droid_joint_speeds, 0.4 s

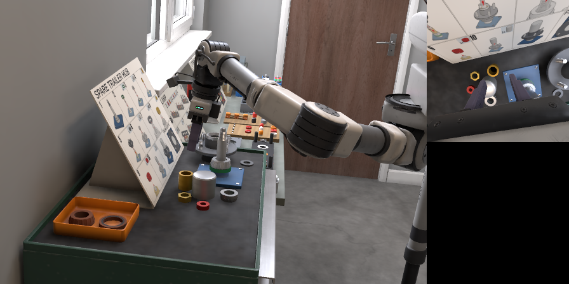R joints -53 103 75 104 80 95 -54, 743 -14 119, 15 -1 -99, 0 -100 1, 50. Torso joints 651. Base. Camera 582 1265 567, 8 -94 -33, -99 -11 7

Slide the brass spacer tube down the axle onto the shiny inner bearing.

[0.11, -0.10, 0.19, -0.26, -0.07, 0.09, 0.18, 0.54, 0.000, 0.000, 0.000, 0.000]
